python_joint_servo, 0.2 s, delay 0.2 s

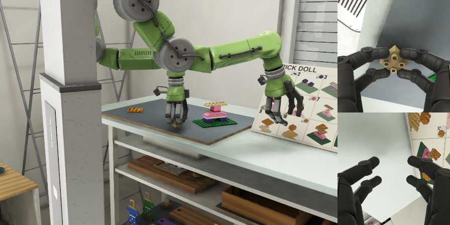R joints 10 -23 49 74 153 92 146, 524 -277 122, 39 -7 -92, 92 -4 40, 44, tips 18 -30 147, 18 30 146, -18 30 146, -18 -30 146. L joints -32 -32 31 94 145 108 38, 308 58 39, 6 -3 -100, 76 65 2, 13, tips 18 15 131, 18 -14 131, -18 -13 131, -18 13 131. Torso joints 790. Base. Camera -381 -1041 416, 49 83 -25, 86 -50 2
right.servo_j([0.177, -0.397, 0.855, 1.297, 2.667, 1.602, 2.544])
right.gripper.move(0.044)
right.move_thumb(0.018, -0.030, 0.147)
right.move_index(0.018, 0.030, 0.146)
right.move_middle(-0.018, 0.030, 0.146)
right.move_ring(-0.018, -0.030, 0.146)
left.servo_j([-0.551, -0.563, 0.539, 1.643, 2.536, 1.886, 0.656])
left.gripper.move(0.013)
left.move_thumb(0.018, 0.015, 0.131)
left.move_index(0.018, -0.014, 0.131)
left.move_middle(-0.018, -0.013, 0.131)
left.move_ring(-0.018, 0.013, 0.131)
torso.move(0.790)
base.move(0.000, 0.000, 0.000)

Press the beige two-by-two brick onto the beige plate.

right.servo_j([0.178, -0.392, 0.853, 1.292, 2.667, 1.601, 2.544])
left.servo_j([-0.416, -0.580, 0.550, 1.788, 2.646, 1.659, 0.600])
left.gripper.move(0.000)
left.move_thumb(0.018, 0.007, 0.126)
left.move_index(0.018, 0.000, 0.123)
left.move_middle(-0.018, 0.002, 0.122)
left.move_ring(-0.018, -0.001, 0.123)
